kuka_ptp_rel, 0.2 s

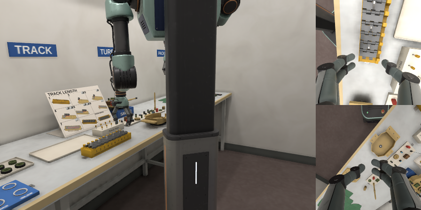R joints 42 -14 69 -11 -112 -85, 606 -128 339, 0 0 -100, 0 100 0, 14, tips 0 -16 146, 12 15 147, -12 15 147. L joints -13 -1 102 -1 -91 -131, 334 235 102, -4 0 -100, 65 76 -2, 62, tips 0 40 146, 12 -39 147, -12 -39 147. Torso joints 945. Base. Camera -902 309 441, 96 -22 -20, -23 -97 -3

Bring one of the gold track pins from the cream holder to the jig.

R: GRIP(14.2)
L: GRIP(61.3)
SET_base({forward 0.0, left 0.0, turn_left 0.11})
